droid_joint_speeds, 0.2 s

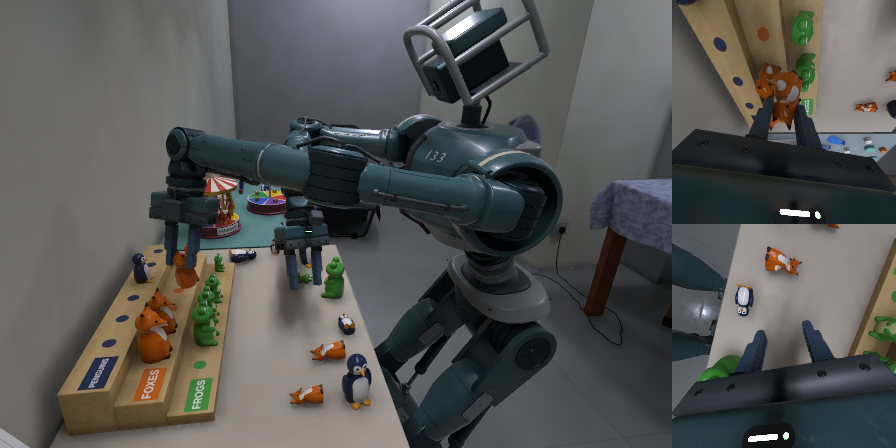R joints 94 20 -100 107 -83 58 -38, 378 56 104, -5 39 -92, 85 50 16, 50. L joints 103 8 -102 52 -89 94 -68, 613 111 196, 13 23 -97, -93 36 -4, 30. Torso joints 321. Base. Camera 443 837 558, -15 -91 -38, -99 15 3

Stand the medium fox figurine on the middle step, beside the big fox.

[-0.16, 0.01, -0.11, 0.52, -0.52, -0.46, 1.41, 0.54, -0.12, -0.48, -0.08, -0.49, -0.29, -0.40, -1.31, 0.82, 0.000, 0.000, 0.000, 0.00]
